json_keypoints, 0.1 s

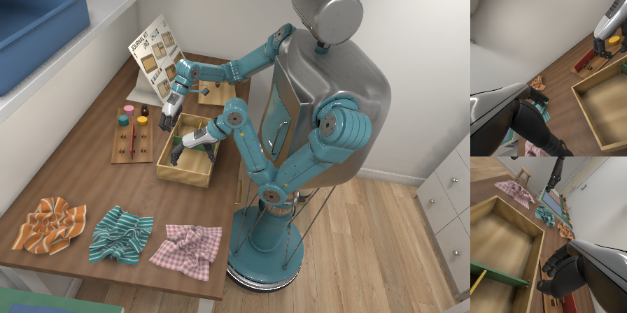R 473 -157 107, 7 -5 -100, 59 81 0, 18, tips 15 30 125, 21 63 125, 4 63 125. L 401 92 179, -1 0 -100, -100 0 1, 96, tips 15 12 123, 21 -106 124, 4 -106 125. Base. Camera 465 742 853, -20 -69 -70, -98 15 14
{"right": {"points": [464.9, -150.2, 226.4, 462.3, -171.8, 106.9, 484.6, -141.4, 106.9], "thumb": [15.0, 30.3, 124.6], "index": [20.9, 62.7, 125.0], "middle": [3.8, 63.1, 125.3]}, "left": {"points": [402.2, 91.6, 299.4, 342.6, 92.0, 180.2, 458.6, 91.9, 178.7], "thumb": [15.2, 12.0, 123.1], "index": [21.2, -105.7, 124.2], "middle": [4.1, -106.2, 125.3]}, "base": [0.0, 0.0, 0.000]}

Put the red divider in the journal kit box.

{"right": {"points": [485.0, -154.9, 227.0, 478.2, -174.3, 107.3, 504.7, -147.1, 107.4], "thumb": [15.1, 30.2, 123.7], "index": [21.0, 62.8, 125.0], "middle": [3.8, 63.2, 125.3]}, "left": {"points": [402.1, 91.8, 299.5, 342.5, 92.1, 180.2, 458.5, 92.0, 178.7]}}
